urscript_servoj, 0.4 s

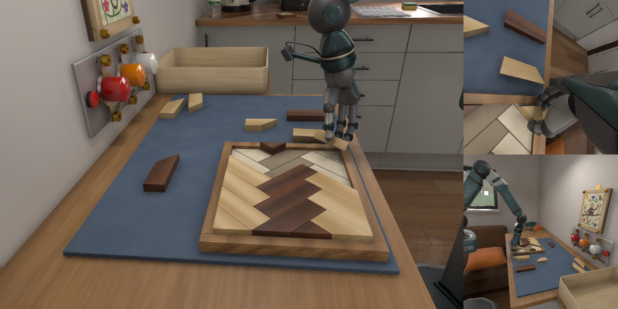R joints 23 24 124 48 125, 395 -124 62, 30 41 -86, -82 -36 -45, 30, tips 15 24 124, 24 68 126, 6 68 125. Torso joints 578. Base. Camera 773 446 382, -24 -85 -48, -96 28 -2
servoj([0.4065, 0.4143, 2.1647, 0.8463, 2.1878])
rq_move(176)
set_thumb([0.015, 0.024, 0.124])
set_index([0.024, 0.068, 0.126])
set_middle([0.006, 0.068, 0.125])
set_torso([0.578])
set_base([0.000, 0.000, 0.0000])

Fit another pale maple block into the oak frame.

servoj([0.4058, 0.4325, 2.1647, 0.8310, 2.1923])
rq_move(216)
set_thumb([0.015, 0.028, 0.123])
set_index([0.024, 0.066, 0.125])
set_middle([0.006, 0.066, 0.125])
set_base([0.000, 0.000, 0.0001])
